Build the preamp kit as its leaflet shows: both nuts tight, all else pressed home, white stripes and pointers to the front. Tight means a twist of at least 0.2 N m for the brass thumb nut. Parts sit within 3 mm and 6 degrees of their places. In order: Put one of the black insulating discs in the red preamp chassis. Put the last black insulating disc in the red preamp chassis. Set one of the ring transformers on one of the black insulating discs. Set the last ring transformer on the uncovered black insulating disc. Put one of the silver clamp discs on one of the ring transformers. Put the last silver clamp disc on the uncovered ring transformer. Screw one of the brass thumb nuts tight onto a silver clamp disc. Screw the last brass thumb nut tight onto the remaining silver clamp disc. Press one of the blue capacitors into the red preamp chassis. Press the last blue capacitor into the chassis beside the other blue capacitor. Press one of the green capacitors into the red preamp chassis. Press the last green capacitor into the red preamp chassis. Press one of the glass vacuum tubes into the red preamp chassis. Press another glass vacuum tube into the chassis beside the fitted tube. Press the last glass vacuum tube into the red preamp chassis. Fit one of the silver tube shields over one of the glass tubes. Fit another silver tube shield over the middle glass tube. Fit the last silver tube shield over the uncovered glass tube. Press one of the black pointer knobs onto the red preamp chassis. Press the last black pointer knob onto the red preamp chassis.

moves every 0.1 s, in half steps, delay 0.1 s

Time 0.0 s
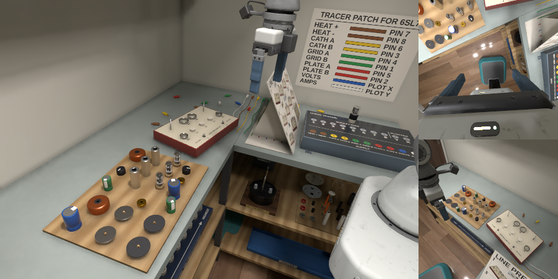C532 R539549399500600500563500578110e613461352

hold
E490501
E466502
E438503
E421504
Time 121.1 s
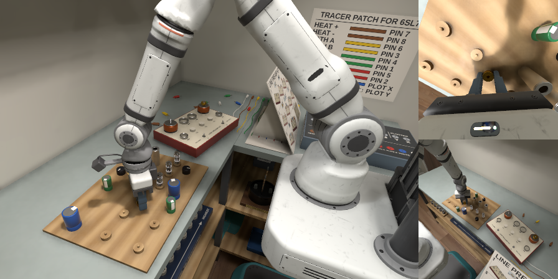C532 R461631375500600500459500591025e507491372

R500450506500498500490
R502428521500486500500
R504422541500476500500
R505428561500470500500
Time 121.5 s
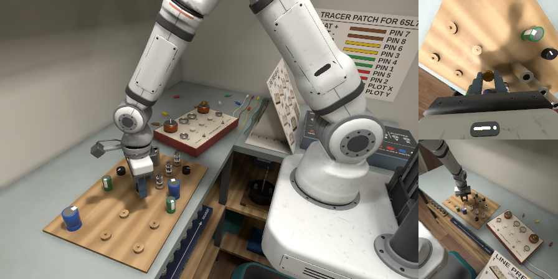C532 R461619378499600500453500588025e513485373

R508440575501466499500
R509452583501464499500
R506462589500464500500
R508470593500464500500
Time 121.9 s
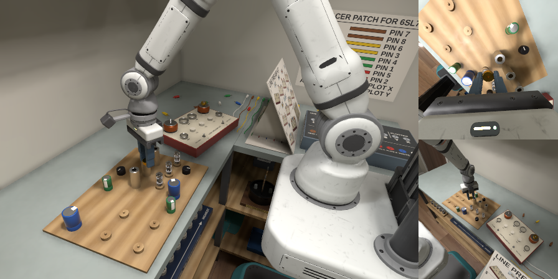C532 R463607395500600500432500573025e523479380

R509476594500464500500
R508482596501464501500
R508486596503464500500
R508490596501464499500
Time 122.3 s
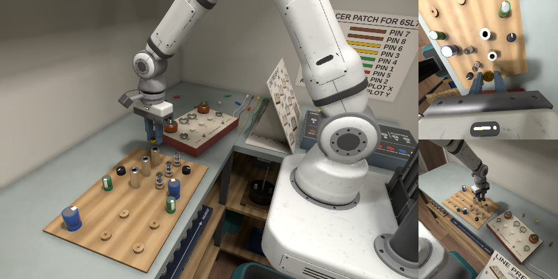C532 R465602416499600499415500552025e526478389

R509492597500466500500
R509496597500466500500
R509500597501464501500
R508504596501464501500
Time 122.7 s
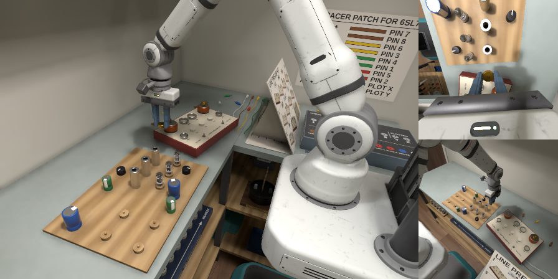C532 R467600437500600499404500528025e527480399

R509506597500464500500
R509510597501466499500
R509516592503470500500
R505520569501480501500
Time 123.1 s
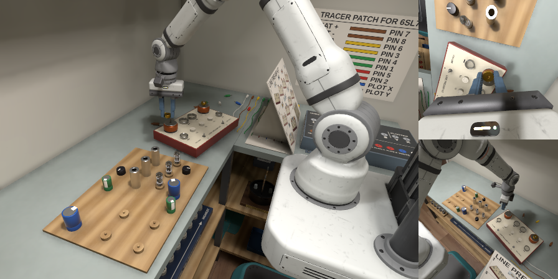C532 R469602458500600500400500502025e526486410

R504520544501490501500
R502512521
R500504506500498500500
R500500500
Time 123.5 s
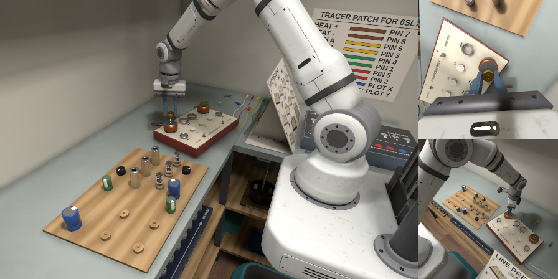C532 R470606467500600500400500495025e525491417

hold
hold
R500506497
R500514497
R500518497
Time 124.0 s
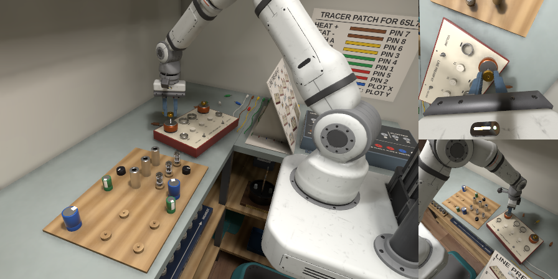C532 R470606466500600500400500494025e525491417

R500514500
hold
R500502500
hold
